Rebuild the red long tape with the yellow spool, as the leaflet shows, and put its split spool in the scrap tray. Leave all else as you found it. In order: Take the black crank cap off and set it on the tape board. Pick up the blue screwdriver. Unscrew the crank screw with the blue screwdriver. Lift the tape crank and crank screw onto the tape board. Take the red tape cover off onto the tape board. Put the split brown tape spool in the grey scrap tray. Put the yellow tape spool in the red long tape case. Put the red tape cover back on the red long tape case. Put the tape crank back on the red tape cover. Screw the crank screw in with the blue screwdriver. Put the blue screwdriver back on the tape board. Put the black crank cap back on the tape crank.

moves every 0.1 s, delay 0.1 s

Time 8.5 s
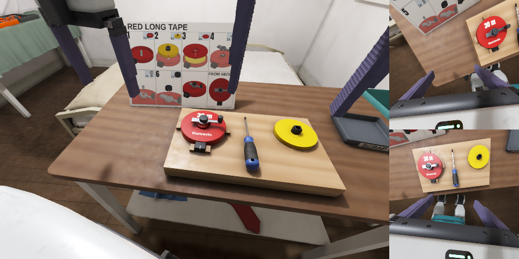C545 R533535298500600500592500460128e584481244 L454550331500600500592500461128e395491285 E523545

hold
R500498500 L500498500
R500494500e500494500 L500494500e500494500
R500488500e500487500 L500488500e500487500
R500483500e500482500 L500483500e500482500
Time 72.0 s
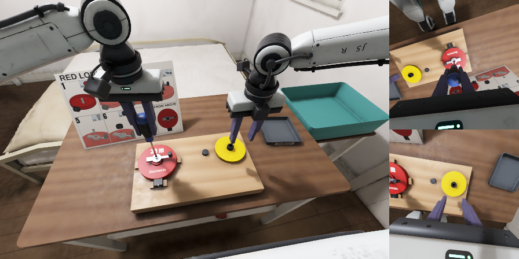C550 R539604324500600500599500516049e604513295 L469588319500600500400500495029e404534284 E492550

L500504500500457499500
L500504500500448499500e498501499
L500504500500446499500e500499500
L501504500500445500500e500500500
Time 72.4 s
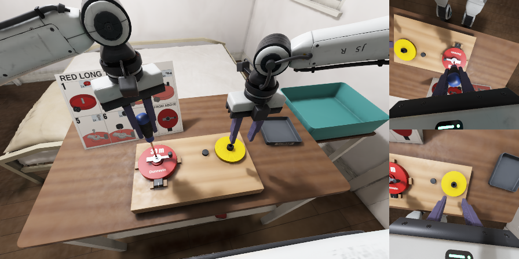C550 R539605324500600500599500516049e604514295 L469589319500600501427500432029e404534284 E492550

L500504500500445499500e500500500
L500504500500445499500e499498499
L500504500500445499500
L500504500500445499500
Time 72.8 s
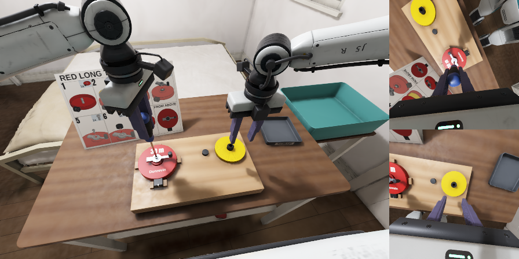C550 R539604324500600500599500516049e604513295 L469587319499600501500501400029e404532284 E492550

L500504500499446499500
L500504501499445499500
L501504500500445500500e500498500
L501504500500445500500e498498499
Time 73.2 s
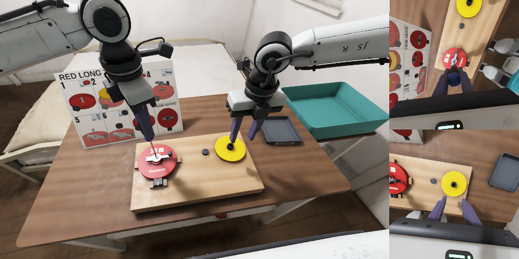C550 R539604324500600500599500516049e604513294 L469587319499600500573501431029e404532284 E492550

L500504500500445499500e500499500
L500504500500445499500e498501499
L500505500500445499500e498501499
L500505500500445499500e498501499
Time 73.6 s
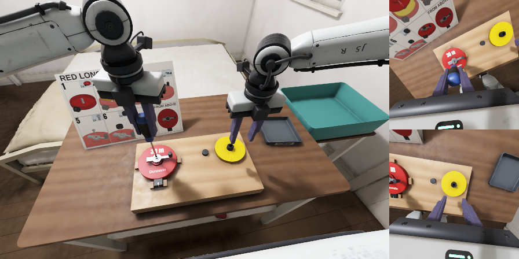C550 R539605324500600500599500516049e604514295 L469588319499600500600501505029e404531284 E492550

L500505500500445499500e499499499
L500505500500446499500
L500505500500447499500
L500505500500447499500
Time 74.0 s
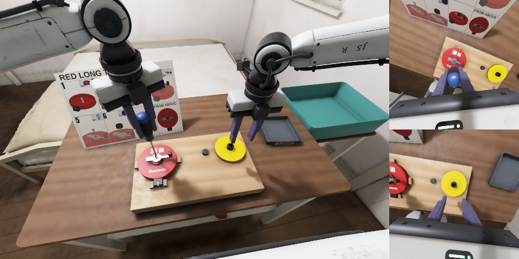C550 R539604324500600500599500516049e604513295 L469587319500600500564500577029e404530283 E492550

L500505500499446499500
L500505500499446499500e499496499
L500505500500450499500
L500505500500469500500
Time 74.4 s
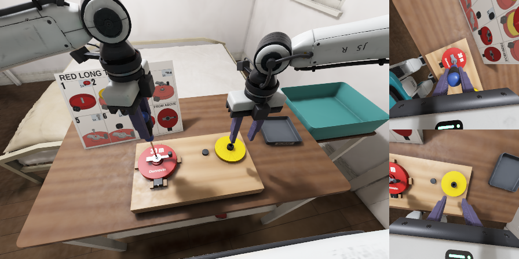C550 R539604324500600500599500516049e604513295 L469588319500600500490500600029e404528283 E492550

L500505500500489500500
hold
hold
R497500500500502500497 L500502500
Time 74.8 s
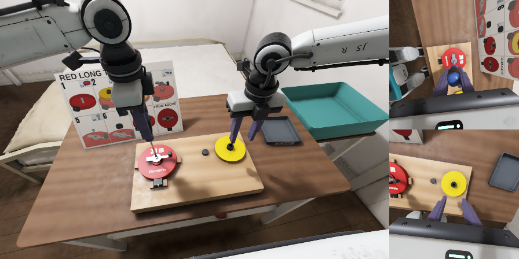C550 R539604324500600500599500516049e604513295 L469588319500600500481500598029e404528283 E492550

R493501500500505500500 L499498500
R487502499500510500500 L496492499
R481501498500513500500 L491487497
R476501498500516500500 L480487493
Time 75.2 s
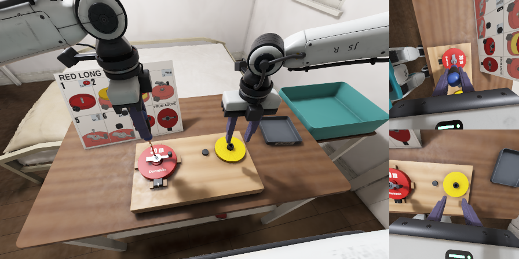C550 R534604324500600500600500502046e599513297 L467584318500600500481500598029e402527282 E492550

R474502498500518500500 L469490490
R474502498501518500500 L461494488
R474502498501518500500 L455497486499500500500
R474502498500518501500 L453498484
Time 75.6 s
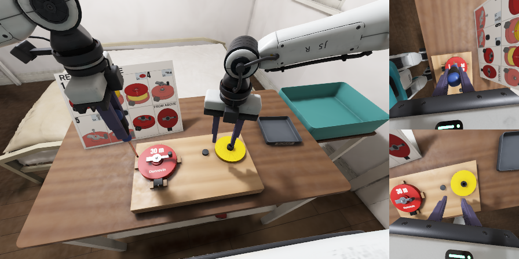C550 R522605323501600500597499474046e589511302 L451581313500600500481500598029e389527271 E492550

R474502498500518501500 L453499484
R475502497500518500500e475495506 L453499485e473501464
R475502498500518500500 L453498485
R474502498501518500500 L453498485
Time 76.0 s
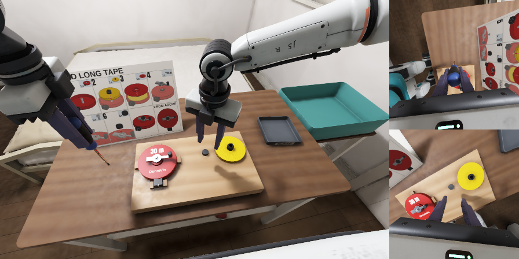C550 R509607322501600500584499445046e578511305 L427581305501600500481500598029e376529255 E492550

R474502497500519501500 L455499485
R474502498500519501500 L459499487
R474502499500518500500 L465498489
R474502498500518500500 L476499493
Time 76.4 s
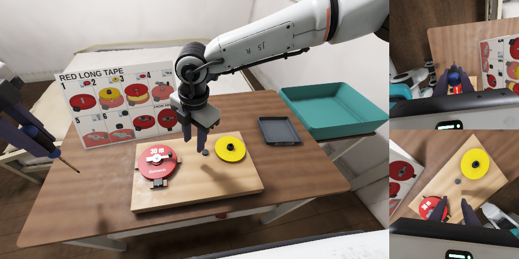C550 R499607321501600500567499426046e566511306 L411580300501600500481500598029e369531240 E492550

R474502498501518500500 L486500496
R475502498501518501500 L494500498
R475502497500518501500e475499498
R474501498500518500500
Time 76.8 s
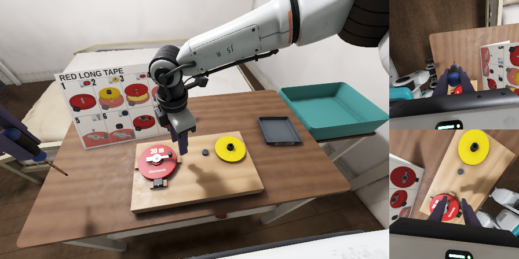C550 R487608320500600500543500410046e555511306 L408580299500600500481500598029e368532237 E492550

R474502498500518500500
R474505498500516501500
R475507498501513501500
R478510498501508500500
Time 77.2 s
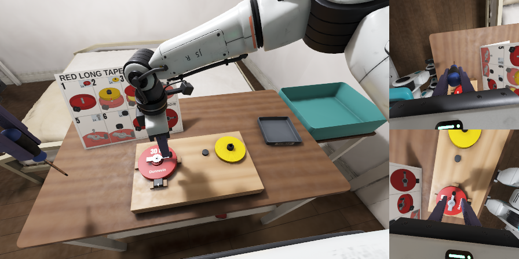C550 R476610319500600500520500402046e543513304 L408581299500600500481500598029e369532237 E492550

R481512499500504500500
R487510499
R493506499
R497503500
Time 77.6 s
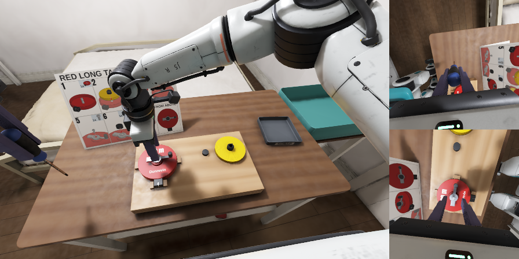C550 R469614318501600500516500401046e537518304 L408581299500600500481500598029e369532238 E492550

hold
hold
hold
R500503500
R499508500
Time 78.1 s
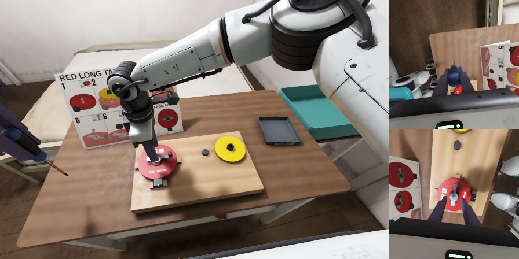C550 R469615319500600500516500401046e537518304 L408581299500600500481500598029e369532237 E492550

R499515500
R500519500501500501500
R500518500
R500513500
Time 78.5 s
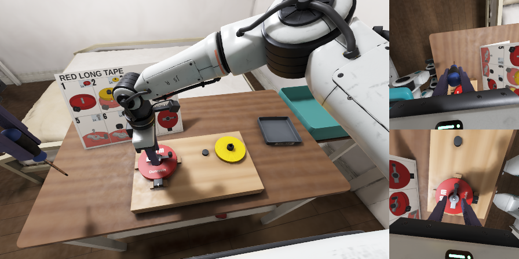C550 R469623319500600501516501401046e536522304 L408581299500600500481500598029e369532237 E492550

R500508500
R500504500
R500501500
hold
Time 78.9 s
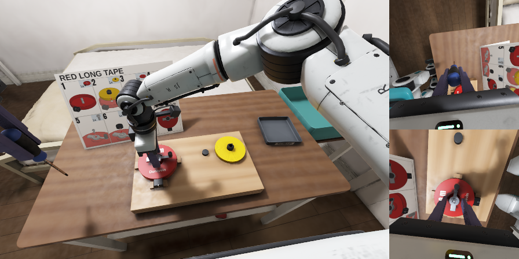C550 R469625319500600501516501401046e535524304 L408581299500600500481500598029e369532237 E492550

hold
R500500500500500500460
R500500500500500500460
R500500500500500500460
hold
R500500500500500500468
hold
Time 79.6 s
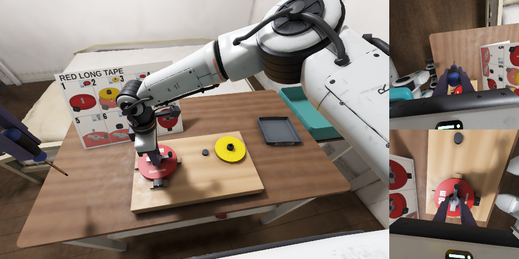C550 R469625319500600501516501401031e535524304 L408581299500600500481500598029e369532237 E492550

R500499500
R500497500
R500495500
R500492500
R500492500
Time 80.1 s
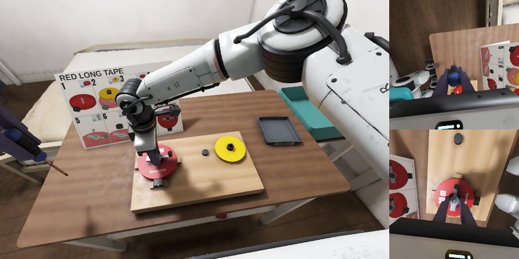C550 R469623319500600501516501401031e536522304 L408581299500600500481500598029e369532237 E492550

R500494500
R500497500
hold
hold
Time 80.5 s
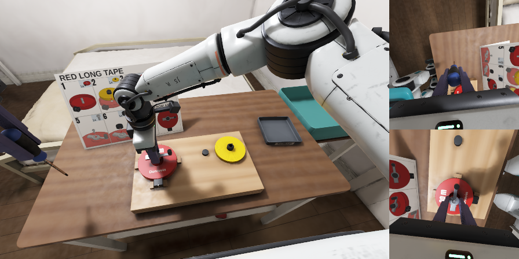C550 R469621319499600501516501401031e536521304 L408581299500600500481500598029e369532237 E492550

R500496500
R502493501
R508491507
R515492514
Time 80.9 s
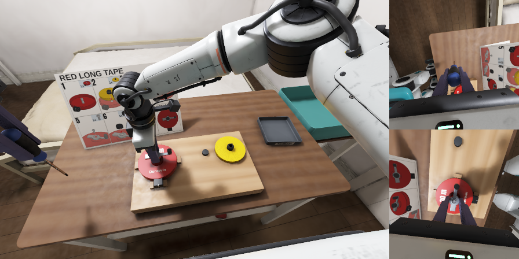C550 R471619320500600501516501401031e538520305 L408581299500600500481500598029e369532238 E492550

R524496522e519496505
R532502528e523501507
R535506531e525506508
R534509531e522506506 L500499500
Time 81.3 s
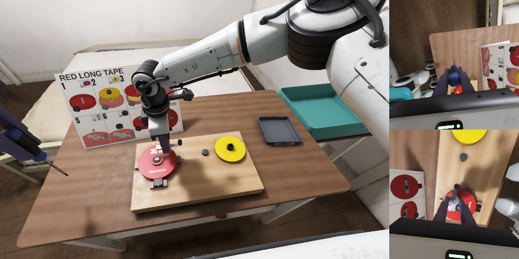C550 R482618330499600500516501401031e548520307 L408581299500600500481500598029e369532237 E492550

R526515524e515511505
R517520516e508514504
R509522508
R503521503
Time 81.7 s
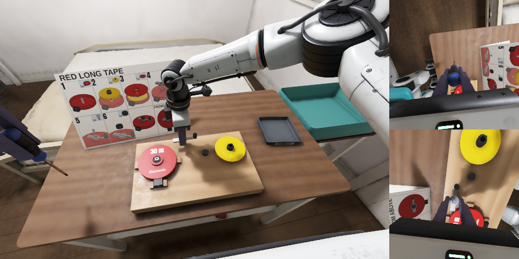C550 R492626339500600500516500401031e552526309 L408580299500600500481500598029e369532237 E492550

R500517500
R499510500
R500505500
R500503500
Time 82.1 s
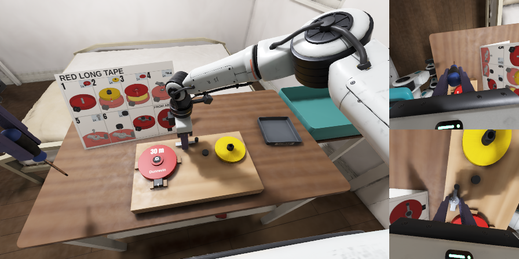C550 R492632339500600501516501401031e551529309 L408581299500600500481500598029e369532237 E492550

hold
hold
R500501500500500500525
hold
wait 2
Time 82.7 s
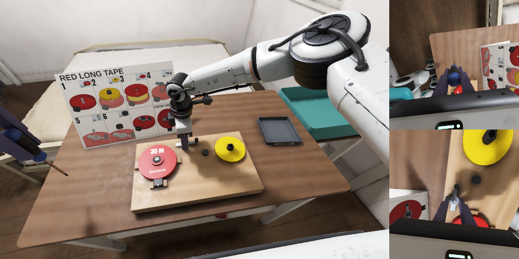C550 R492633340500600501516501401048e551530310 L408581299500600500481500598029e369532237 E492550

R500500500
hold
R500497500
R500494500
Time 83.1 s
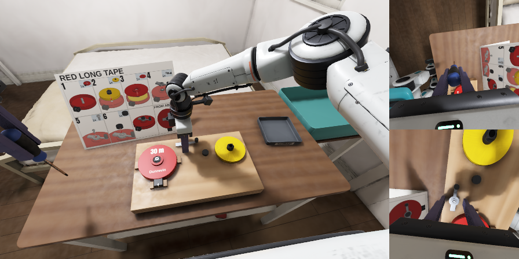C550 R492633339500600501516501401056e551529310 L408581299500600500481500598029e369532237 E492550

R500487500
R499479499
R495475496
R490475490
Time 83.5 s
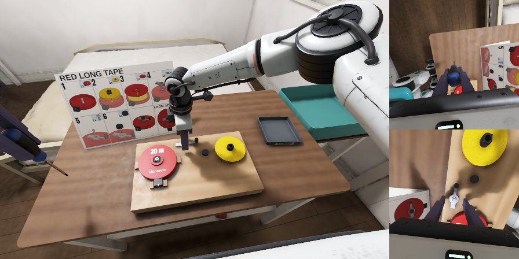C550 R492626339499600501516501401056e553524309 L408581299500600500481500598029e369532237 E492550

R482480483
R473487476
R469493472
R468496470e473493492
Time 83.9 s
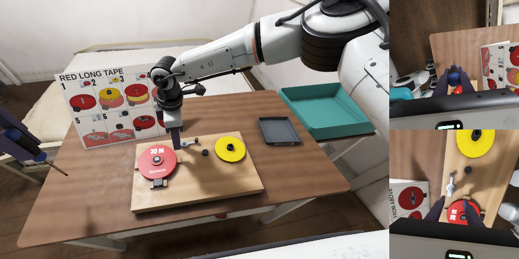C550 R482618331500600501516501401056e546520307 L408581299500600500481500598029e369532237 E492550

R471499473
R477501479
R484502486
R492503493
